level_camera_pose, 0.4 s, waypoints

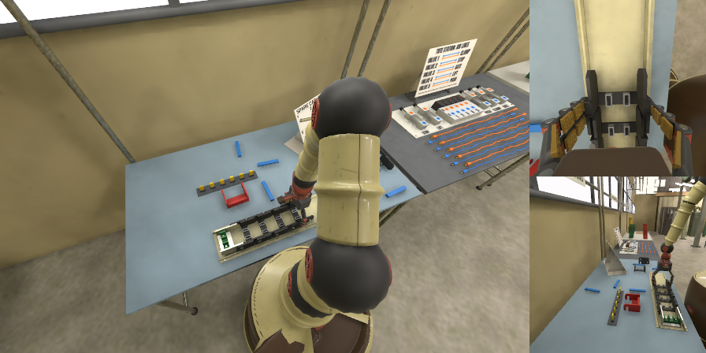R 137 865 426, -1 100 0, 38 0 -93, 109. Base. Camera 1732, 0 81 59, 100 0 0
R534716357499600500538500407109 B500500500

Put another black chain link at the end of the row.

R534719357501600500538499408101
